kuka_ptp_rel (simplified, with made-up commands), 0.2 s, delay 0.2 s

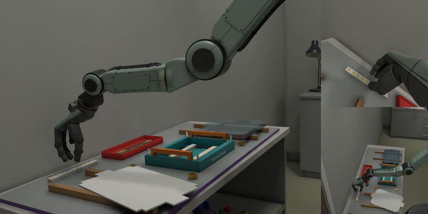R joints 11 35 53 -7 -52 12, 801 -133 67, -1 0 -100, 94 -35 -1, 22, tips 19 36 149, 31 76 150, 8 77 149, -14 48 80. Torso joints 722. Base. Camera 271 879 370, 22 -96 -15, -97 -22 -6

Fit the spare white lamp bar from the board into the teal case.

PTP_REL {A1 -0.07, A2 0.11, A3 -0.33, A4 -0.12, A5 0.17, A6 0.13}
GRIP(21.3)
